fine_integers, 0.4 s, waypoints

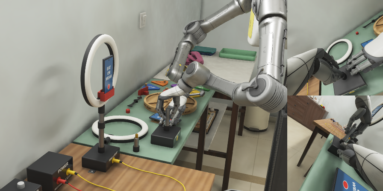R 405 151 792, 5 17 -98, 23 96 17, 40, tips 30 105 101, 29 155 104, 5 166 110, -19 156 105. L 423 286 897, 0 0 -100, -100 -1 0, 12, tips 16 -37 134, 25 -66 135, 7 -64 136, -11 -59 131. Base. Camera 173 1708 1490, 23 -91 -33, -97 -26 4
40517,15087,79166,3730,30823,2678,3955,3042,10455,10107,2865,15478,10438,471,16583,10990,-1924,15630,10538,42272,28556,89729,22321,-22099,-59,1182,1630,-3696,13424,2543,-6591,13525,662,-6404,13569,-1103,-5892,13144,0,0,0

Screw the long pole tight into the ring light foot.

40430,14756,78480,3854,30984,1890,2486,3028,10457,10106,2875,15516,10405,286,14596,12692,-1922,15654,10513,42395,28550,89629,14351,-27892,-141,0,1731,-5188,12905,2335,-5816,13290,639,-5888,13354,-1106,-5922,13141,-6,-9,-2
